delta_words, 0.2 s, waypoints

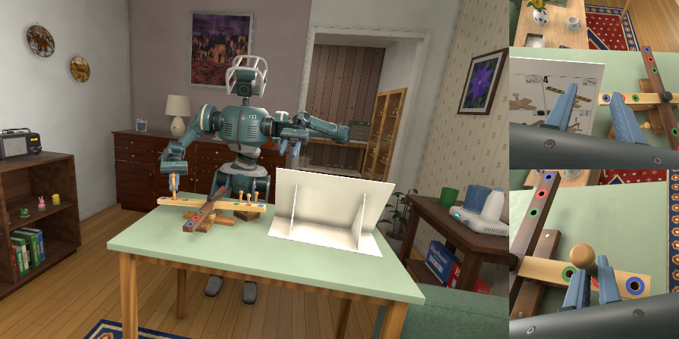R -308 361 1018, 19 68 -71, -98 7 -19, 11. L 150 172 1014, -30 64 -70, -92 0 40, 42. Base. Camera 1264, 2 24 97, 100 -9 0

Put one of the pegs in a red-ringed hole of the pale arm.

R down 6 tipaway 0 close 11 L right 0 B500500500
